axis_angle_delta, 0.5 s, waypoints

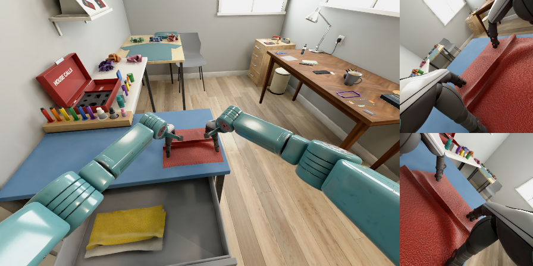R 664 -141 864, 1 -1 -100, 98 18 1, 96, tips 15 -12 123, 21 104 125, 4 105 126. L 665 45 864, 1 0 -100, -98 18 -1, 96, tips 15 13 123, 21 -106 124, 4 -110 125. Base. Head -8 42. Camera 142 -11 1391, 74 -10 -67, -14 -99 0

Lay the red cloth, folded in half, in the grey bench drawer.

right position: 0.1 -0.1 0.5; rotation: -0.16 0.95 -0.26 0.6; thumb: 0.0 0.1 0.0; index: 0.0 -0.1 0.0; middle: -0.1 0.1 -0.1
left position: 0.1 0.0 0.6; rotation: -0.02 1.00 0.00 0.4; thumb: 0.0 -0.2 0.1; index: 0.0 0.1 0.1; middle: 0.0 0.6 0.1
head: -0.1 0.0
